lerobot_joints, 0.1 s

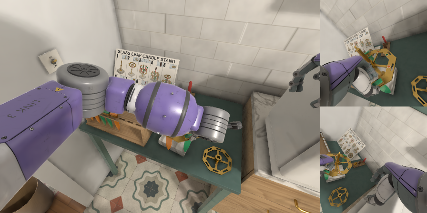R joints 62 68 -19 119 75 -89 23, 439 -300 1172, -1 0 -100, 97 25 -1, 41, tips 15 19 124, 24 75 125, 6 75 125, -10 40 66. L joints 94 8 -104 99 43 -95 121, 448 -52 941, 2 -2 -100, -92 -39 -1, 26, tips 15 -26 124, 23 -67 125, 7 -68 125, -10 -40 62. Torso joints 503. Base. Camera 123 12 1400, 70 10 -71, 14 -99 0
{"right_j1.pos": 62.0, "right_j2.pos": 68.2, "right_j3.pos": -18.6, "right_j4.pos": 119.0, "right_j5.pos": 75.1, "right_j6.pos": -89.4, "right_j7.pos": 22.7, "right_grip.pos": 43, "right_thumb_x.pos": 14.8, "right_thumb_y.pos": 18.6, "right_thumb_z.pos": 124.3, "right_index_x.pos": 23.8, "right_index_y.pos": 74.7, "right_index_z.pos": 125.3, "right_middle_x.pos": 6.2, "right_middle_y.pos": 74.7, "right_middle_z.pos": 125.3, "right_ring_x.pos": -10.1, "right_ring_y.pos": 40.4, "right_ring_z.pos": 66.0, "left_j1.pos": 94.2, "left_j2.pos": 7.6, "left_j3.pos": -104.0, "left_j4.pos": 99.5, "left_j5.pos": 42.8, "left_j6.pos": -94.6, "left_j7.pos": 121.0, "left_grip.pos": 27, "left_thumb_x.pos": 15.2, "left_thumb_y.pos": -26.3, "left_thumb_z.pos": 124.2, "left_index_x.pos": 23.2, "left_index_y.pos": -67.4, "left_index_z.pos": 125.3, "left_middle_x.pos": 6.7, "left_middle_y.pos": -67.8, "left_middle_z.pos": 124.9, "left_ring_x.pos": -10.4, "left_ring_y.pos": -40.4, "left_ring_z.pos": 61.7, "t1.pos": 503.1, "forward.pos": 0.0, "left.pos": 0.0, "turn_left.pos": 0.0}

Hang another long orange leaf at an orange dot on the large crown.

{"right_j1.pos": 62.0, "right_j2.pos": 68.1, "right_j3.pos": -18.7, "right_j4.pos": 119.0, "right_j5.pos": 75.0, "right_j6.pos": -89.5, "right_j7.pos": 22.8, "right_grip.pos": 43, "right_thumb_x.pos": 15.0, "right_thumb_y.pos": 18.2, "right_thumb_z.pos": 124.3, "right_index_x.pos": 23.8, "right_index_y.pos": 74.7, "right_index_z.pos": 125.3, "right_middle_x.pos": 6.2, "right_middle_y.pos": 74.6, "right_middle_z.pos": 125.3, "right_ring_x.pos": -10.1, "right_ring_y.pos": 40.4, "right_ring_z.pos": 66.1, "left_j1.pos": 96.7, "left_j2.pos": 11.4, "left_j3.pos": -103.2, "left_j4.pos": 103.6, "left_j5.pos": 44.0, "left_j6.pos": -93.8, "left_j7.pos": 119.2, "left_grip.pos": 28, "left_thumb_x.pos": 15.4, "left_thumb_y.pos": -26.1, "left_thumb_z.pos": 124.1, "left_index_x.pos": 23.2, "left_index_y.pos": -67.9, "left_index_z.pos": 125.2, "left_middle_x.pos": 6.7, "left_middle_y.pos": -67.9, "left_middle_z.pos": 125.4, "left_ring_x.pos": -10.4, "left_ring_y.pos": -40.4, "left_ring_z.pos": 65.7, "t1.pos": 503.7, "forward.pos": 0.0, "left.pos": 0.0, "turn_left.pos": 0.0}
